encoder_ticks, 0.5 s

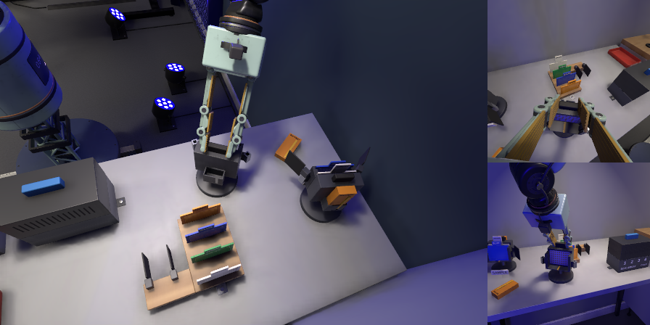R joints 33 45 95 126 -55 -53, 607 -639 177, -35 -56 -75, -85 53 0, 47. Torso joints 152. Camera 490 -982 714, 25 44 -86, 94 -34 10
2423,2556,3128,3483,1427,1449,47,152

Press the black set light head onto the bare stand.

2422,2555,3130,3478,1426,1455,70,153
